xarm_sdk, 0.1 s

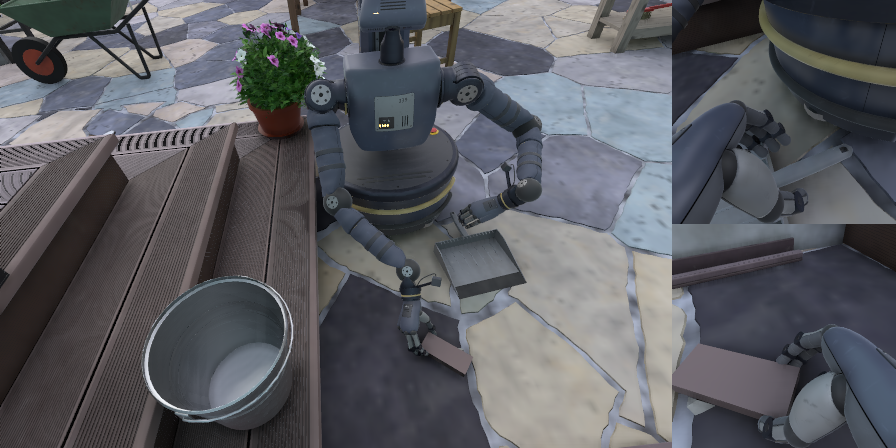R 676 20 21, 39 47 -79, 78 -63 0, 55, tips 16 12 124, 23 82 125, 6 82 125, -10 43 56, -22 42 51. L 268 263 122, -42 -7 -91, -16 99 0, 50, tips 15 -15 124, 21 -79 125, 4 -80 125, -12 -80 122, -27 -82 109. Camera 1134 -191 1044, -69 -3 -72, 5 99 -9
right.set_servo_cartesian([676.4, 19.8, 21.4, 179.8, -37.5, 51.2])
right.set_gripper_position(487)
right.move_thumb(15.6, 11.7, 124.5)
right.move_index(23.2, 81.8, 125.2)
right.move_middle(6.4, 81.8, 125.1)
right.move_ring(-10.1, 43.3, 55.8)
right.move_little(-21.8, 41.5, 51.2)
left.set_servo_cartesian([267.8, 262.5, 122.0, -179.9, -25.2, -171.0])
left.set_gripper_position(440)
left.move_thumb(15.0, -14.7, 124.3)
left.move_index(21.0, -78.9, 125.2)
left.move_middle(4.1, -79.8, 125.4)
left.move_ring(-12.4, -80.3, 121.6)
left.move_little(-27.3, -82.0, 109.2)

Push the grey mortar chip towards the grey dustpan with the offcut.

right.set_servo_cartesian([662.0, 36.4, 21.1, 179.7, -37.5, 54.4])
right.set_gripper_position(359)
right.move_thumb(16.9, 28.8, 122.4)
right.move_index(22.6, 73.7, 124.4)
right.move_middle(6.4, 73.5, 123.5)
right.move_ring(-10.4, 42.7, 55.7)
right.move_little(-21.2, 40.7, 52.0)
left.set_servo_cartesian([267.9, 262.6, 122.3, -179.9, -25.1, -171.0])
left.move_thumb(15.2, -13.8, 124.4)
left.move_index(21.0, -79.0, 125.2)
left.move_middle(4.1, -79.3, 125.4)
left.move_ring(-12.5, -80.5, 121.6)
left.move_little(-27.1, -82.5, 109.1)
